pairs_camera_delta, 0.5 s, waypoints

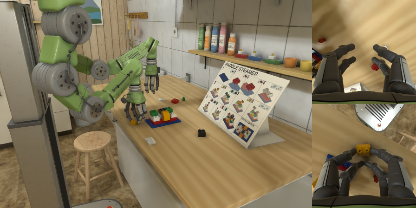R -95 74 1130, 2 93 37, -80 -21 57, 31, tips 18 -24 147, 18 23 146, -18 7 147, -18 -7 147. L -22 -84 1331, 2 93 37, 29 -36 89, 42, tips 18 29 147, 18 -29 147, -18 -29 146, -18 29 147. Base. Camera 1360, -2 -93 -36

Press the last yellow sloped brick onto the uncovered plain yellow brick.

R: position x=+0 y=-9 z=-4 grip=-21 thumb thumb_x=+0 thumb_y=+34 thumb_z=-17 index index_x=+0 index_y=-45 index_z=-26 middle middle_x=+0 middle_y=-41 middle_z=-33 ring ring_x=+0 ring_y=+41 ring_z=-34 | L: position x=+0 y=+0 z=-1 grip=+1 thumb thumb_x=+0 thumb_y=+0 thumb_z=+0 index index_x=+0 index_y=+1 index_z=-1 middle middle_x=+0 middle_y=+0 middle_z=+0 ring ring_x=+0 ring_y=+0 ring_z=+0 | base forward=+1 left=+0 turn_left=+0.0
